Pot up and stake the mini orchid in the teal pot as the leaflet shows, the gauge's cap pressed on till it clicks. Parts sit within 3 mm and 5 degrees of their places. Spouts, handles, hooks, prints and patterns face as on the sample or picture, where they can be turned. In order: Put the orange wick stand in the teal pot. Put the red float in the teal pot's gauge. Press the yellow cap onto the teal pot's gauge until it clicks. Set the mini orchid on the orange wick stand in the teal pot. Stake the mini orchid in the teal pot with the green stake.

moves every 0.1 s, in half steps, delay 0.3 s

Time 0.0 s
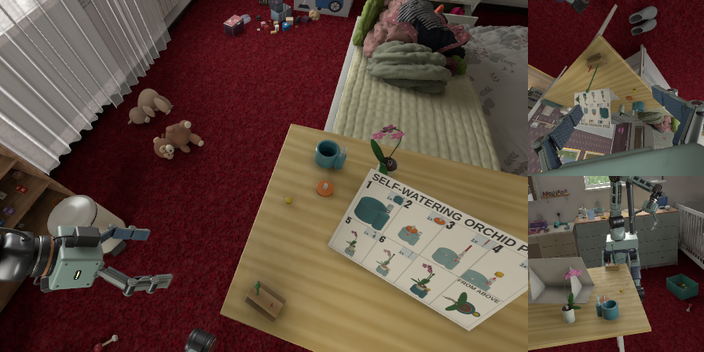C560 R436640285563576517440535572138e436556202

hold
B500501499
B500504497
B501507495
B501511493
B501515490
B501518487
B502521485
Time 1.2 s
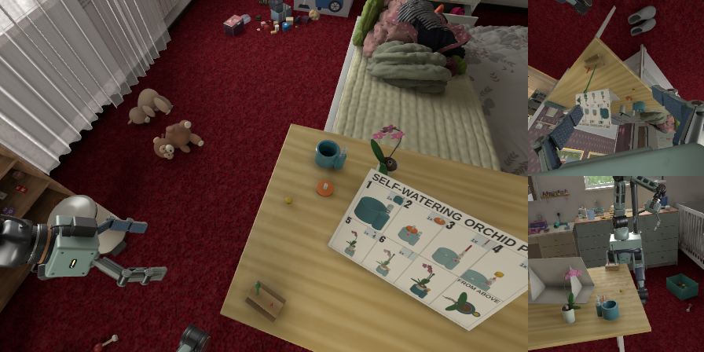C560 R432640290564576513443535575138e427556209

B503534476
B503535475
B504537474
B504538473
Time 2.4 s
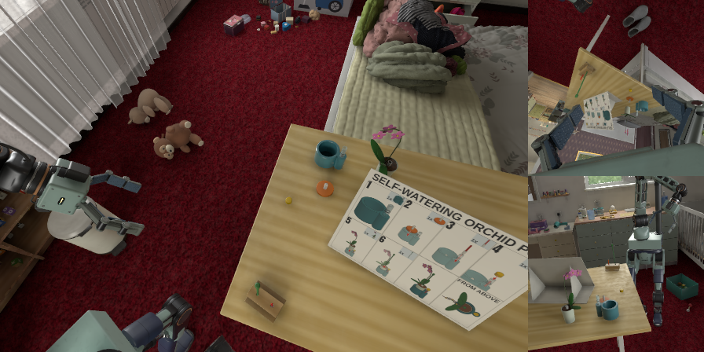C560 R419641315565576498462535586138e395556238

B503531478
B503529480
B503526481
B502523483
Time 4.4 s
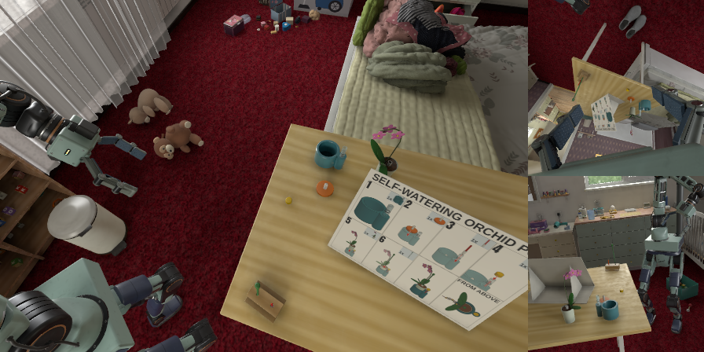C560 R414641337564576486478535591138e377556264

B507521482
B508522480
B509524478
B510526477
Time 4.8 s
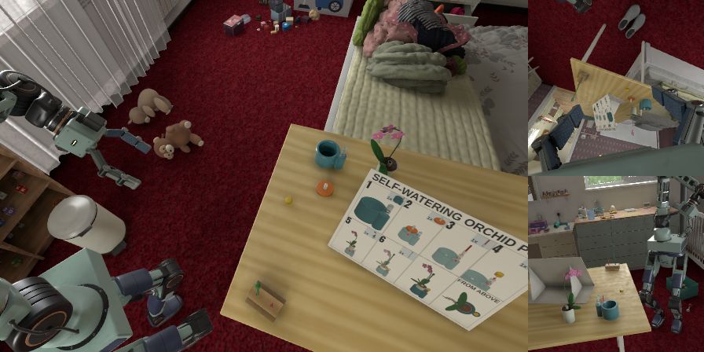C560 R416640343563576483483535592138e375556273

B510528476
B510529474
B511530473
B512531472
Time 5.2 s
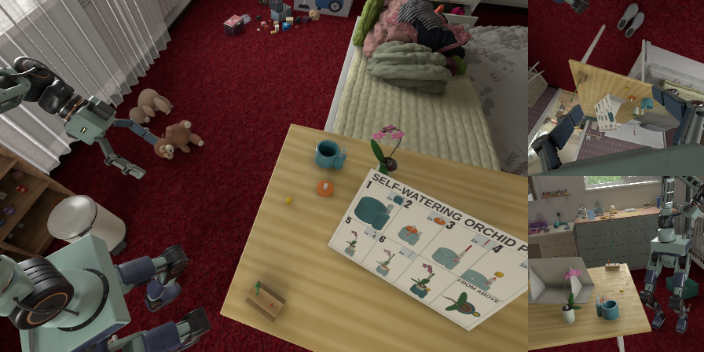C560 R418640350562576479488535593138e374556281

B512532471
B513534470
B513535469
B513536468
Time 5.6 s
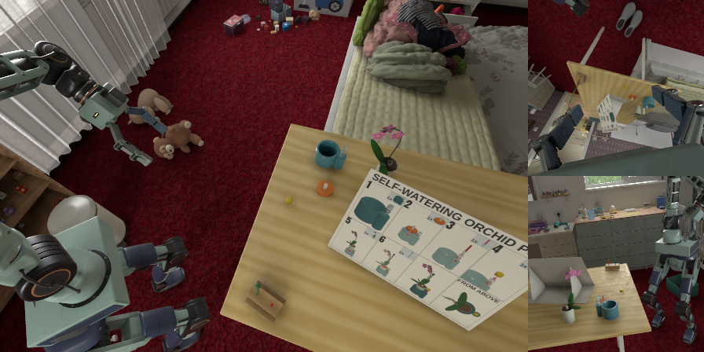C560 R422641359560576474496535594138e372556294

B514537467
B515538466
B515538465
B515539464
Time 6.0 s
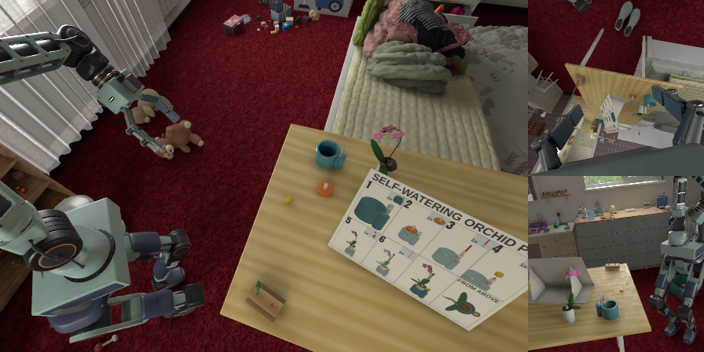C560 R429640370557576468506535594138e372556313

B514540465
B514540465
B515539465
B516539464
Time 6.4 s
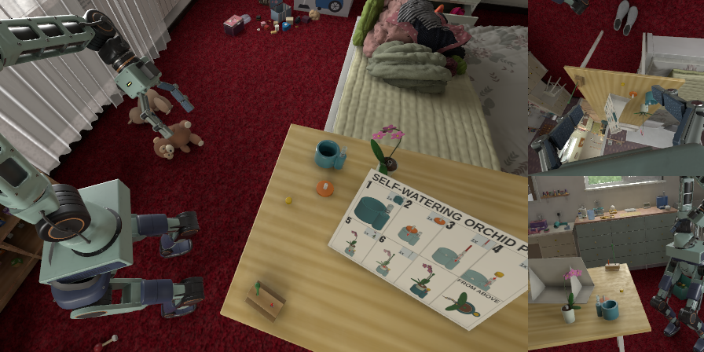C560 R437641381553576462516535592138e374556330

B515540464
B515541464
B515540464
B515539465
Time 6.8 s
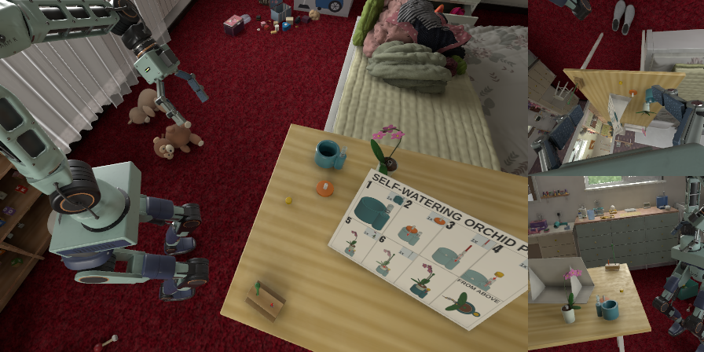C560 R446641390549576457526535590138e378556347

B515539465
B515539465
B514538466
B514537467
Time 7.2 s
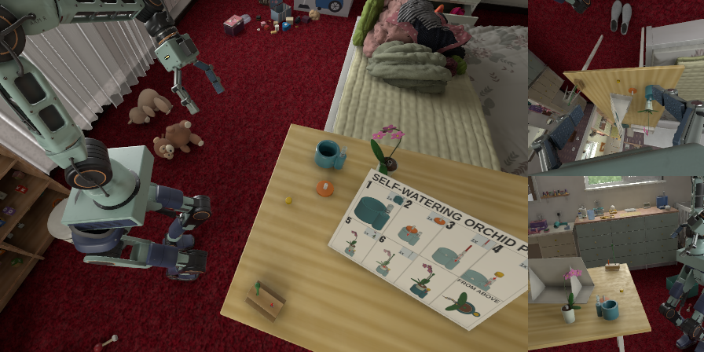C560 R455640399544576452536535587138e384556363

B514536467
B513536468
B512535469
B512533471
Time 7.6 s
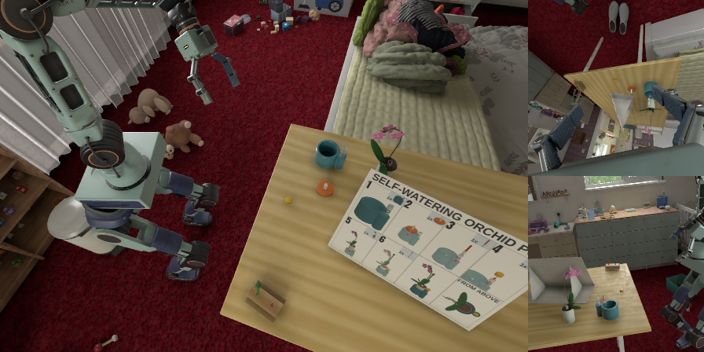C560 R464640405539576448543535583138e389556374

B512532472
B512531472
B511529473
B510528475
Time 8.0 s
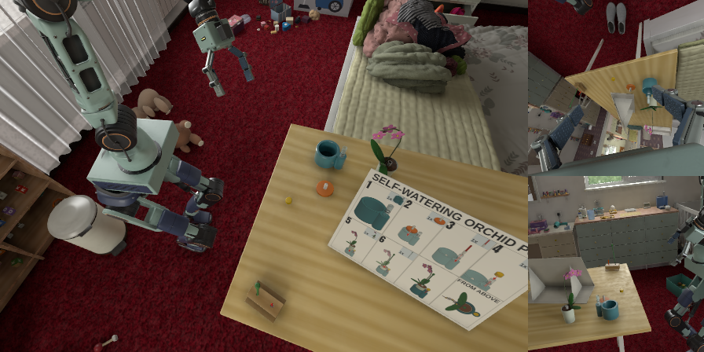C560 R475641412534576444552535578138e398556390

B509526477
B509525478
B509523479
B508522481
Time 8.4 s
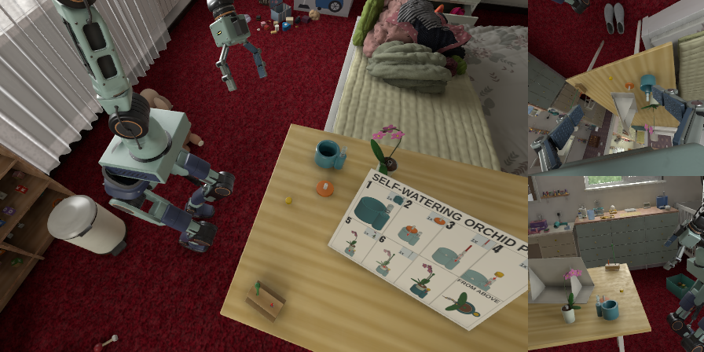C560 R484641416529576442558535574138e405556400

B507519483
B506517485
B506516486
B505514488
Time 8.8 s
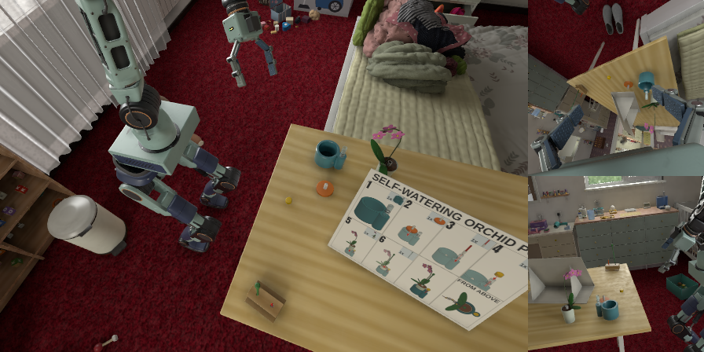C560 R491641419525576440562535570138e411556407

B504512489
B503509491
B502507493
B502505495
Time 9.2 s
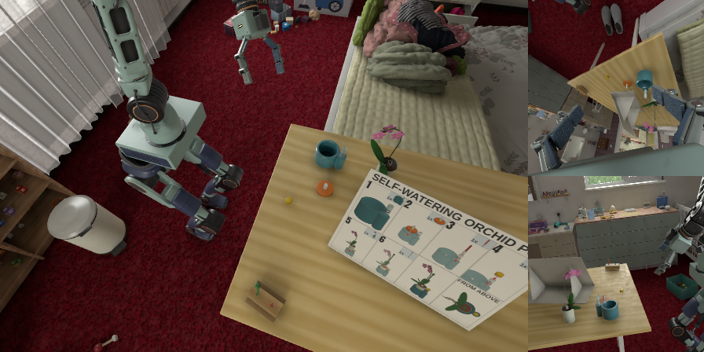C560 R496641420523576439565535568138e414556411

B501504497
hold
hold
hold
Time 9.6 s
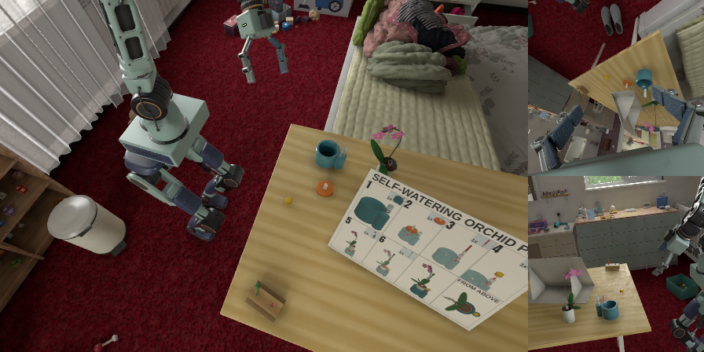C560 R498641421522576438566535566138e417556414

hold
hold
R501502496503504499460
R506506491503508497460
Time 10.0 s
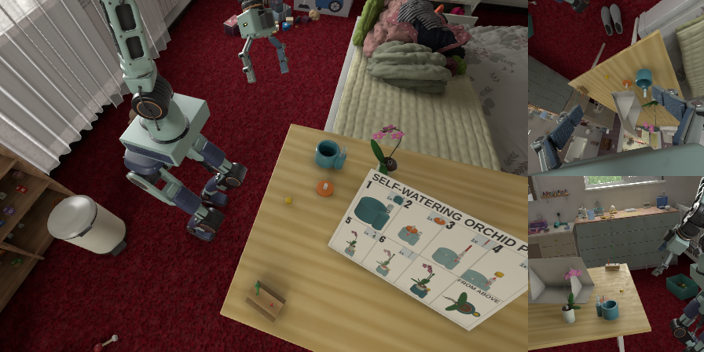C560 R498641421522576438566535566138e417556414

R511512483507516494460
R516516476510524491460
R518520471513528488460
R521522470516530487460
R519522469516532487460
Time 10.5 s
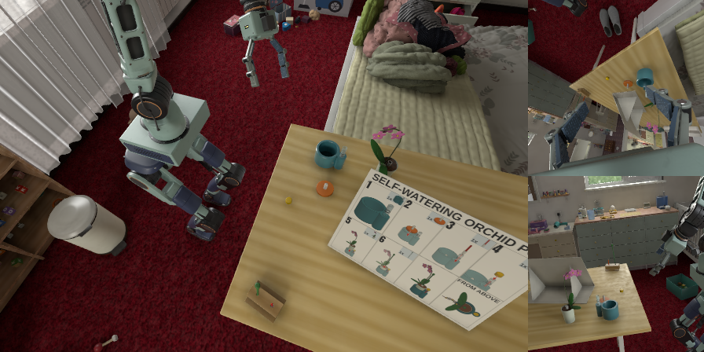C560 R500642418519577439573530561107e419557413

R522522468514534486460
R522520468514532486471
R522522468514532486500
R520522467514532486500
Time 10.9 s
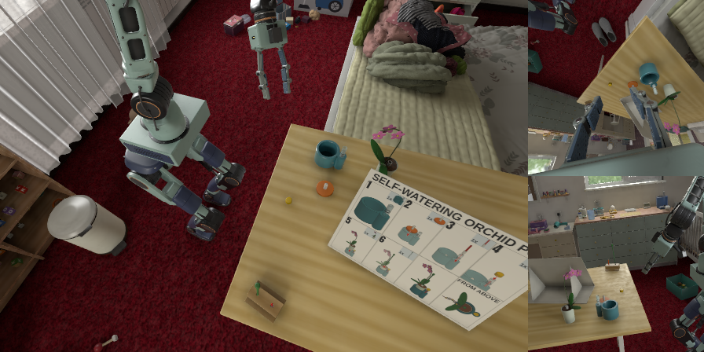C560 R504647412513582444586518547056e421557412

R520522467514534486500
R521522470514532486500
R521522470514532486500
R521522470514532486500
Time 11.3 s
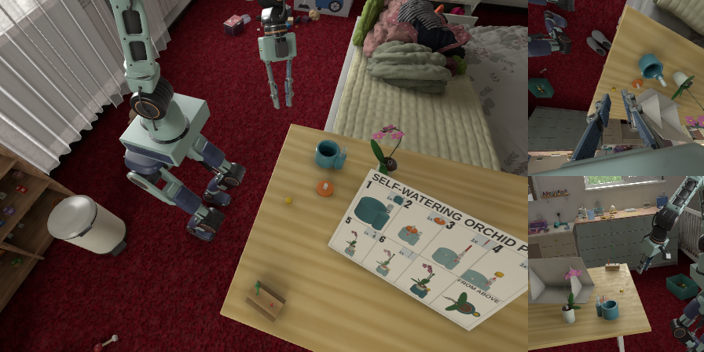C560 R509652404508587451598504522027e426558410

R522522468512532486500
R521522470512532486500
R521522470514534486500
R521522470514534486500
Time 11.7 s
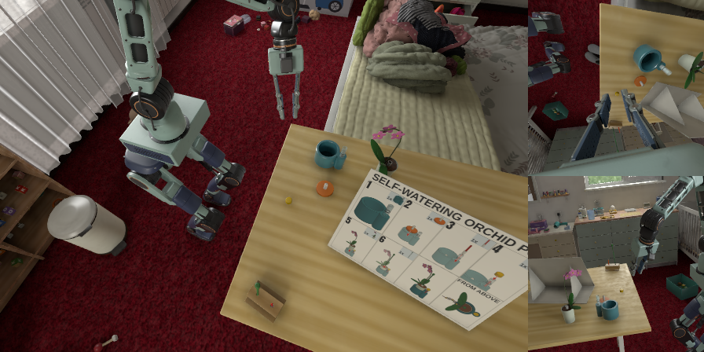C560 R513657397505591459600493497027e430559407

R522522468512532486500
R521522470512532486500
R521522470514534486500
R523522470512534486500
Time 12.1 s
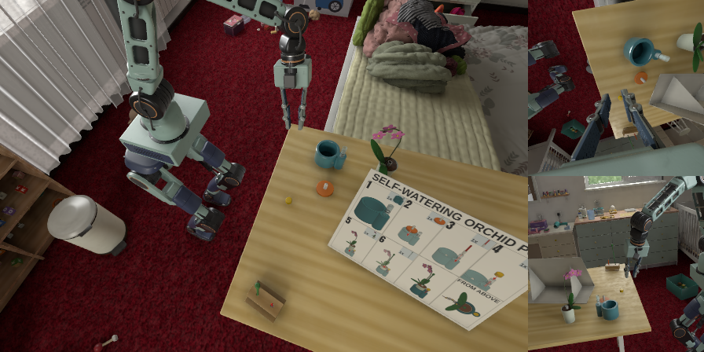C560 R518662391505594467594485470027e434560404

R523520470512532486500
R521522470512532486500
R521522470512532486500
R520520471512532487500
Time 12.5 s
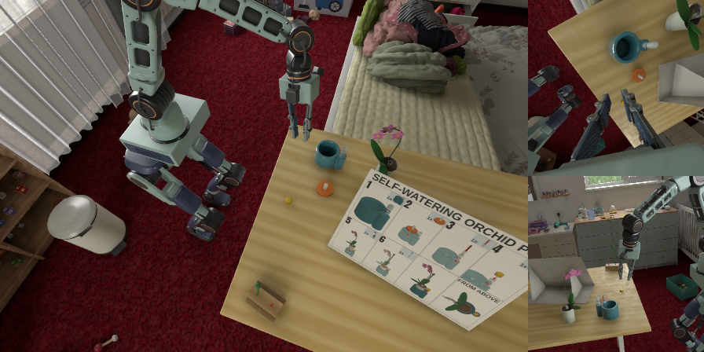C560 R522666385507596473584480449027e436561402

R523520470514534486500
R523520470512534486500
R521520470512534487500
R520520471512532487500
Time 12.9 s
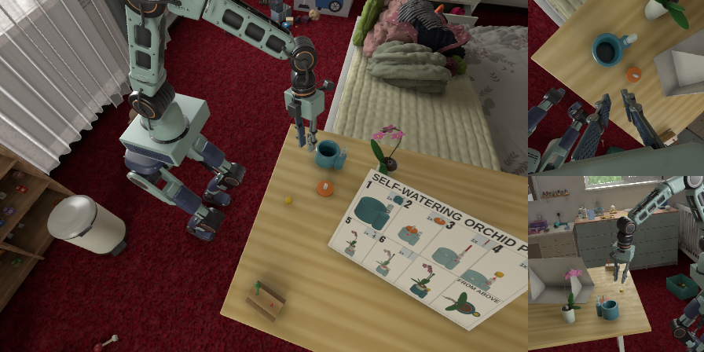C560 R527671378511597480566478428027e440563399

R521520470512534486500
R521520470512534486500
R522520472512532486500
R520520471510532487500
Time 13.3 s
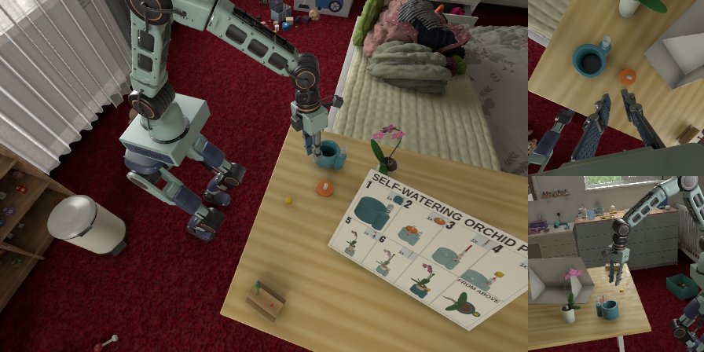C560 R532676371517598486540481410027e444566394

R520518471510534487500
R520518476512534486500
R519520475512534486500
R516518476510534487500
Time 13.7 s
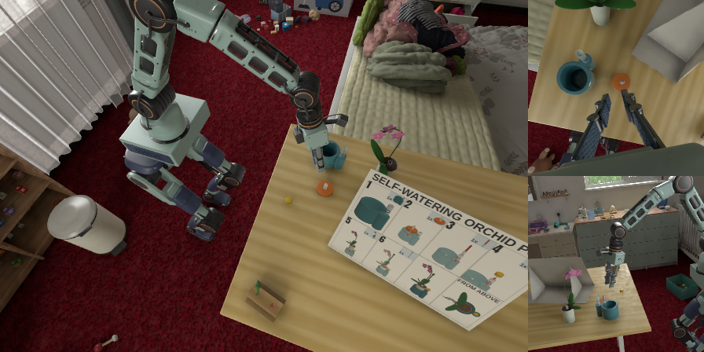C560 R537681365524597489514486402027e447568391

R513518484510532487500
R510516491509526489500
R505514493507520492500
R503514497504512495500
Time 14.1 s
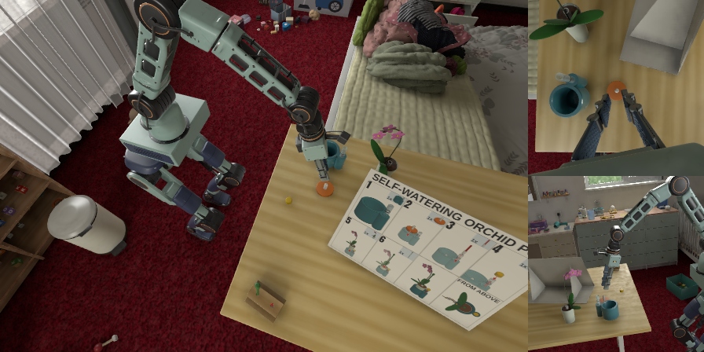C560 R541685360531595491487494401027e449569389

R503514499
R502510501
R500504500500500500500
hold
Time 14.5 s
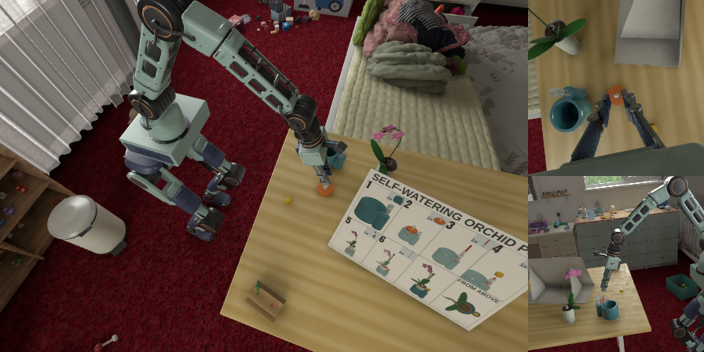C560 R542688358534594491475500403027e450570388

hold
R502510501
R504522501502500501500
R506536502
R508540501
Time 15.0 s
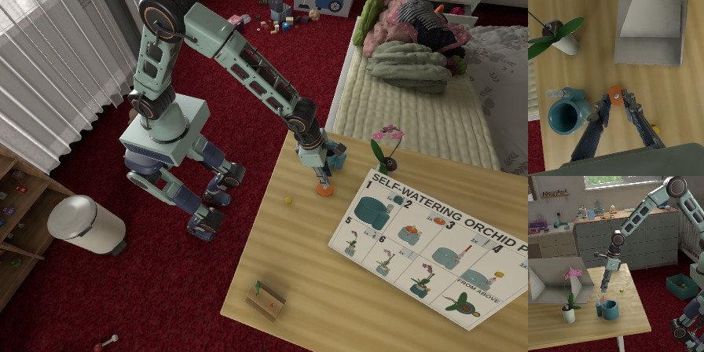C560 R542689358535593491474500403027e451571388

R506536500
R504524500500500500500
hold
R502502501
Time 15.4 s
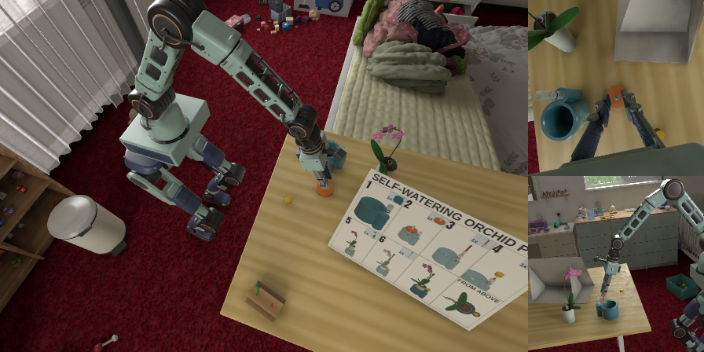C560 R543696359534594491474501403027e454573386

hold
R500500500
R500500500500500500482
hold
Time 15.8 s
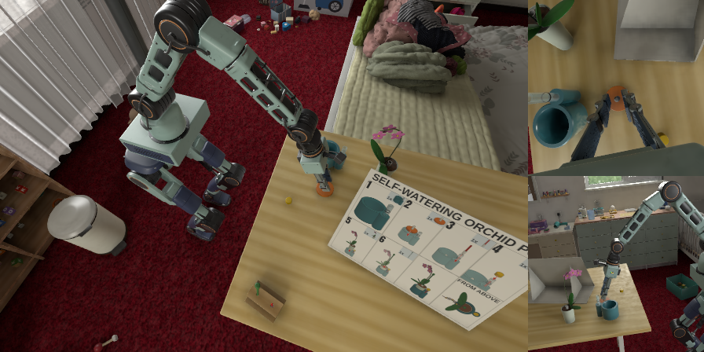C560 R544699359534594491474501403027e456575386

R500500500
hold
hold
hold
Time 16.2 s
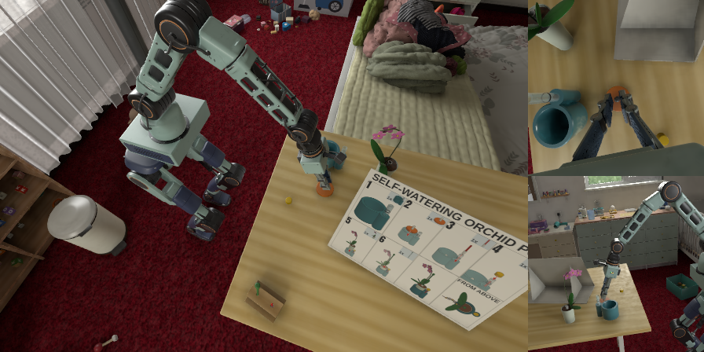C560 R544699359534594491474500403012e456575386

R500500500500500500497
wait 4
R500488500
R500474500
R496456505
R495444513
R487438538500498500500
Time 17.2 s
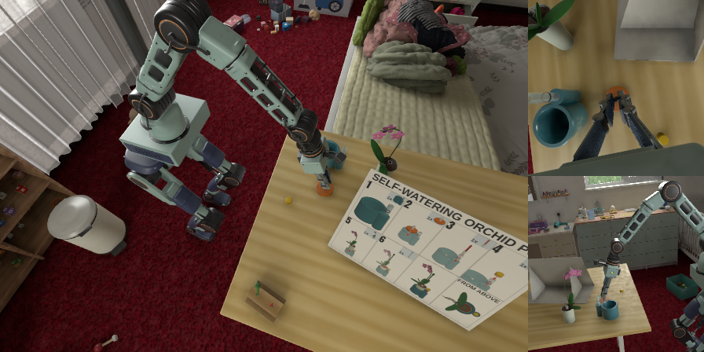C560 R544698359534594491474500403011e455574386

R484434561
R490438578500498500500
R502448587500496500500
R516464588
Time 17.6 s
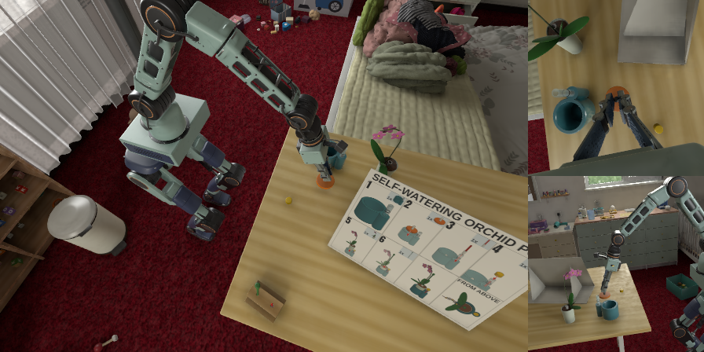C560 R542685364534594492475501403011e447567393

R527478582499496502500
R531500562
R527520539502498501500
R516528519
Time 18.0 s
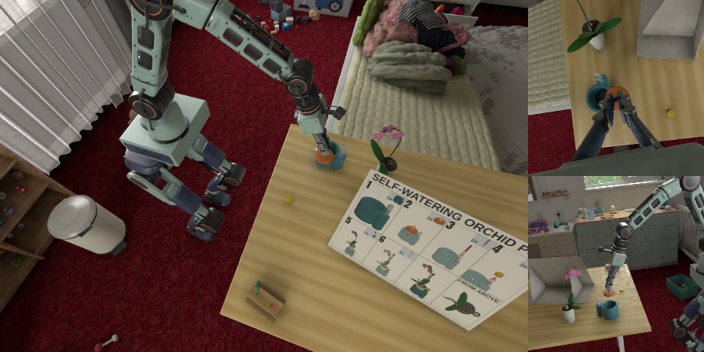C560 R542675380535593492477500403011e443564400

R504522506
R500512500
hold
hold
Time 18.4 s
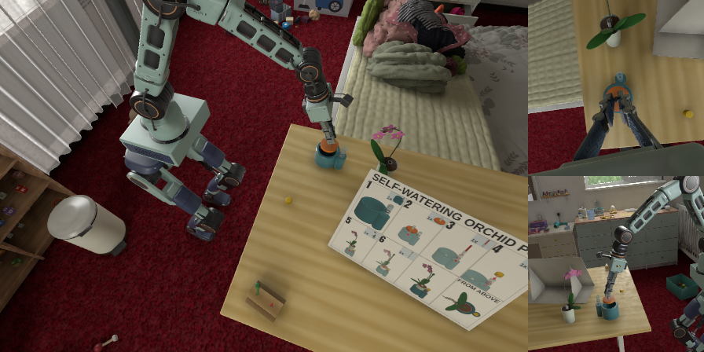C560 R548679390534594492478500402011e448567402

hold
R500502500501500498500
R500506500
R500512500
R500518500
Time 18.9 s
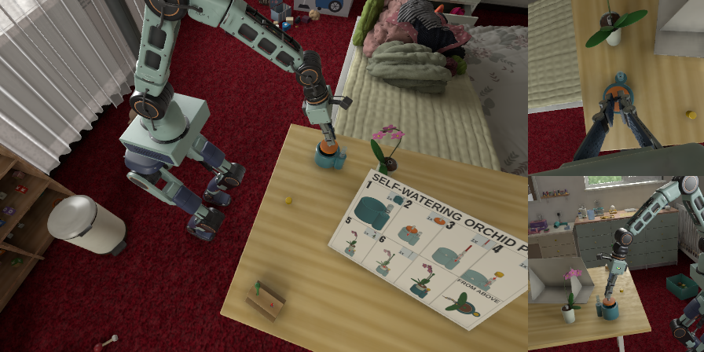C560 R548680390534594493478500402011e449567402

R500528500
R500538500
R500542500
R500542500
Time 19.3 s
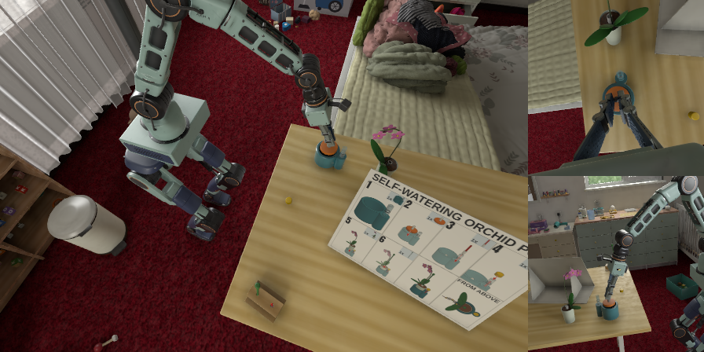C560 R548682390535593493478501402011e449567402

R500540500
R500536500
R498526499
R498516499
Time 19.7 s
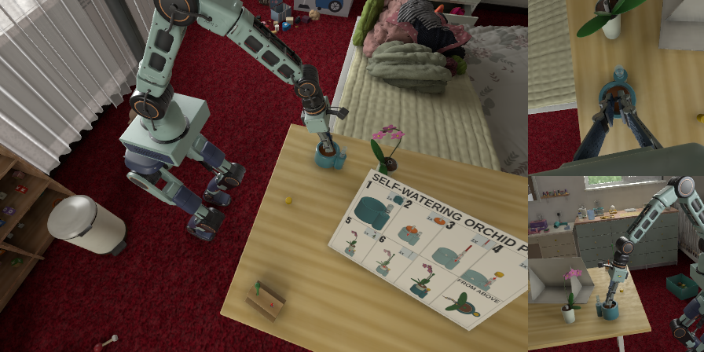C560 R548692390535593493478501402011e455571402

R500508500
hold
hold
R500500500500500500507
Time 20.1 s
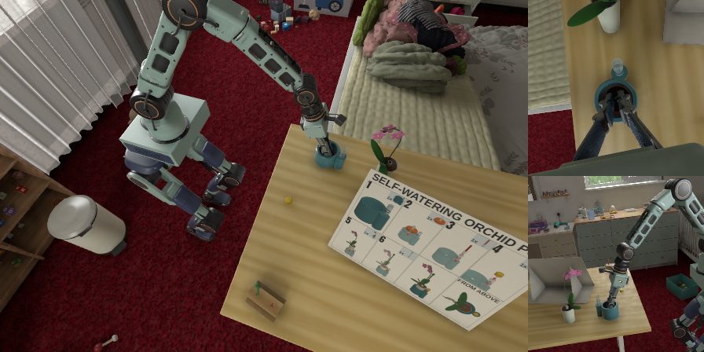C560 R548697390535593493478501402011e457572401

hold
hold
hold
hold
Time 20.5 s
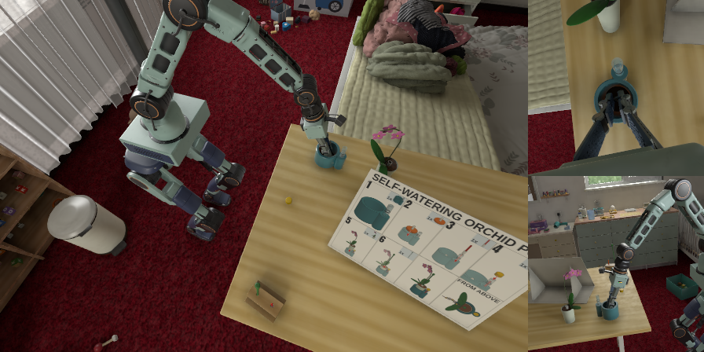C560 R548697390535593493478501402018e457572402

hold
R500488500500500500503
R500476500
R500460500
R498452499
R496446494
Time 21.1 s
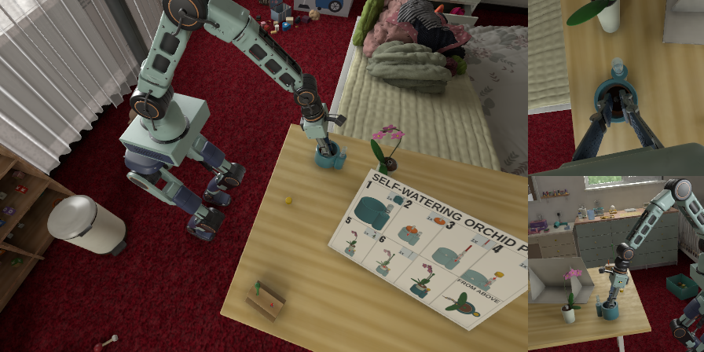C560 R548695390535593493478501402021e456571402

R491448484498502499500
R478454459498506499500
R463460436501510498500
R450466422501512498500
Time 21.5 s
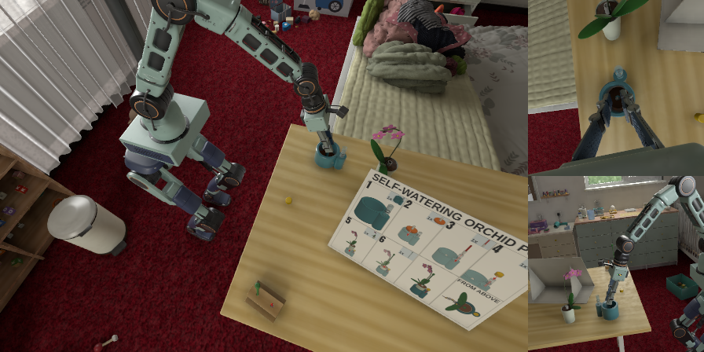C560 R547686390535593493478501402021e451569402

R442472419498514499500
R436478423498514499500
R432484423500512500500
R428486422500512500500
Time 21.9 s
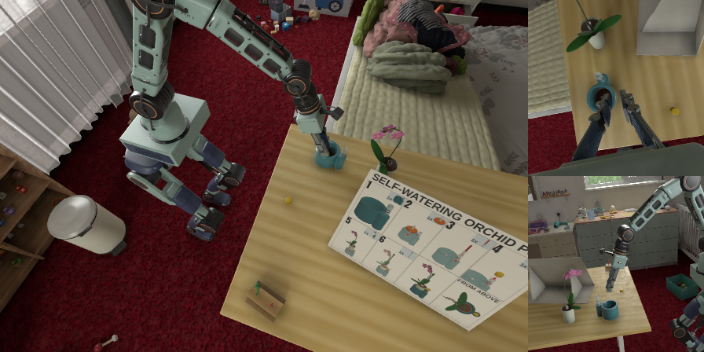C560 R538676375536593490471500404021e439563399

R428488426498514499500
R428488428498514499500
R423490428498514499500
R423492428500512500500
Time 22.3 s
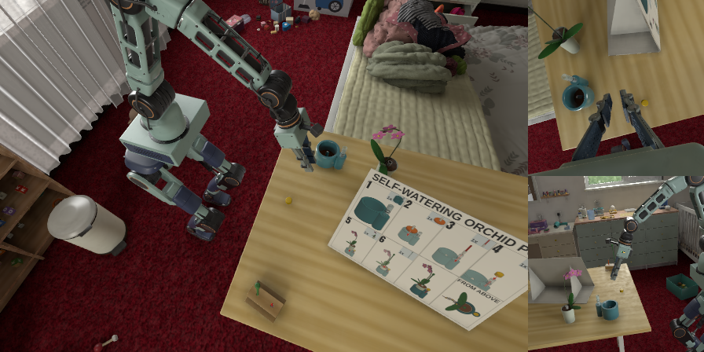C560 R524673358536592486462501408021e429559398

R425494429500512500500
R427496425498514499500
R427496425498514499500
R428496422498514499500
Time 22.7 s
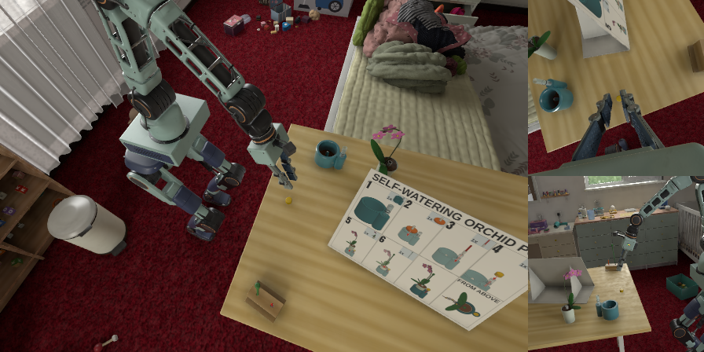C560 R507670343535592482453501412021e421558398

R433498419498514499500
R439500415498514499500
R446502414500514500500
R456504407500514500500
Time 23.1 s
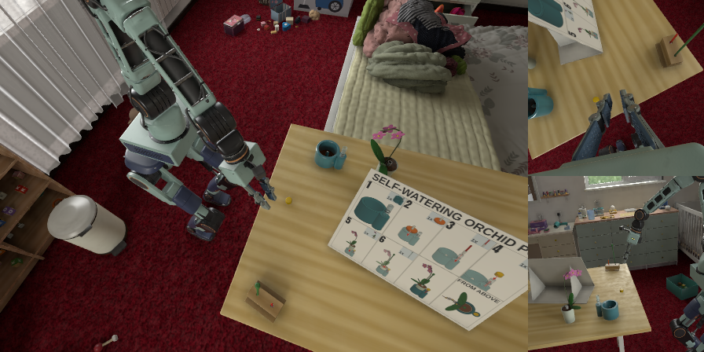C560 R491669326534591478444501417021e417557396

R470506402498514499500
R489508399498512499500
R505510396498512499500
R523514399496512499500
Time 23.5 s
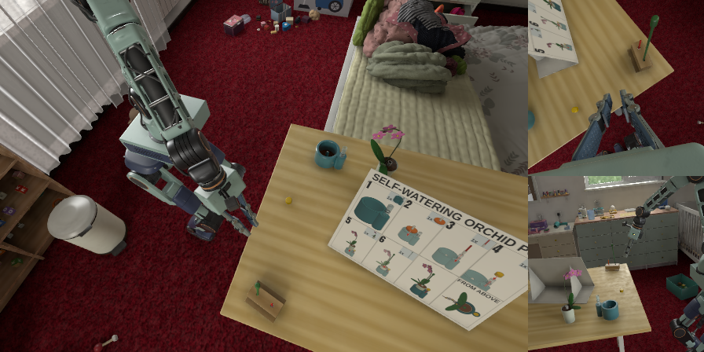C560 R482670309533591475437501422021e419559390

R536516405496510499500
R548516414498508499500
R554518425498506499500
R548522444496504499500
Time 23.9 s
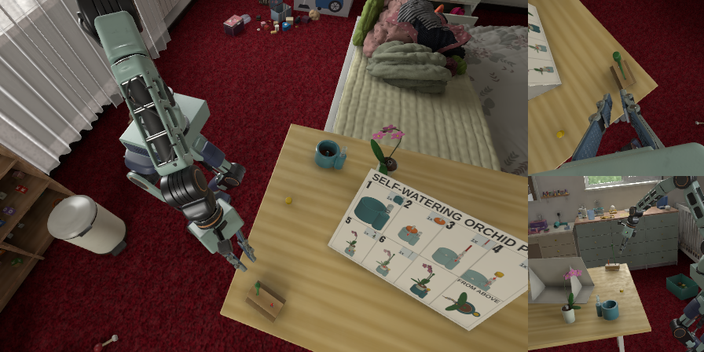C560 R483673284531591471430501429021e430567372

R536522463496504499500
R523520481498502499500
R511518494
R503512499
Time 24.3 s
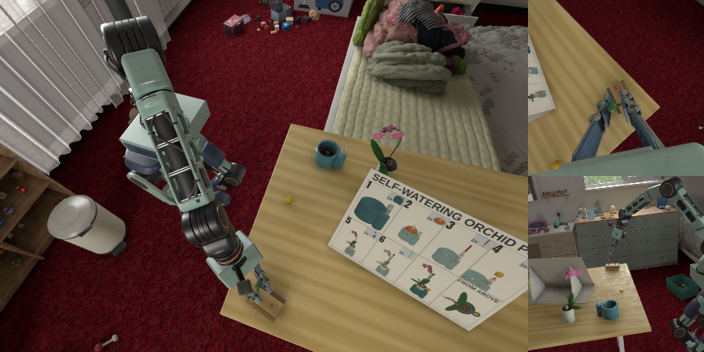C560 R492677270530591470427501431021e437574364

hold
hold
hold
R503508499
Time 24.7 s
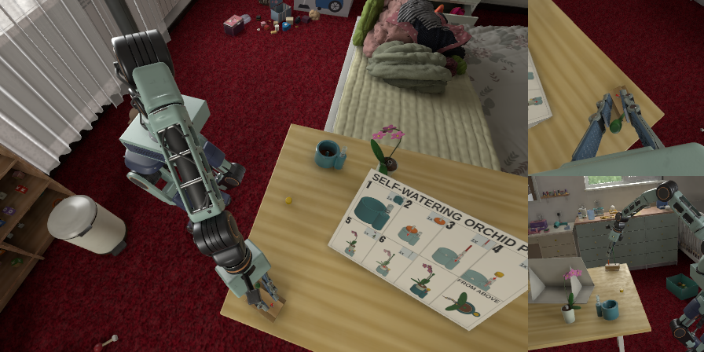C560 R495681268529590469427501432021e440578361

R505520498
R506534496
R506540496
R504534495
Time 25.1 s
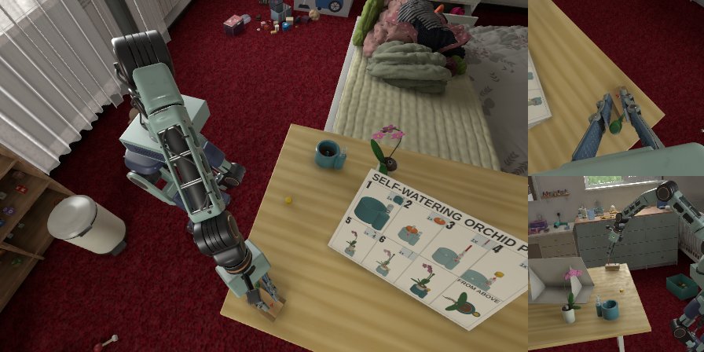C560 R495682268530590469427501432021e440578361

R503522497
hold
hold
R500500500
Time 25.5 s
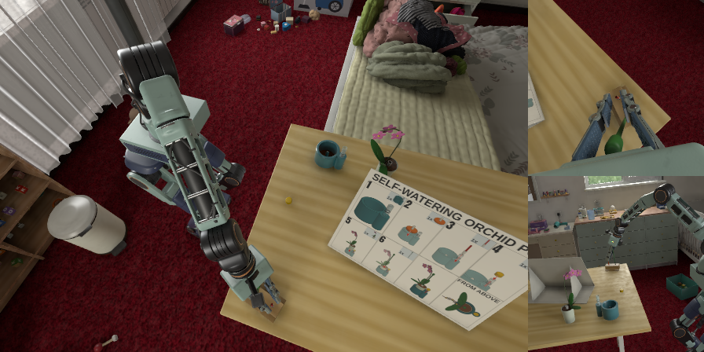C560 R497690267530590469427501432021e442582357

hold
R500500500500500500479
hold
hold
hold
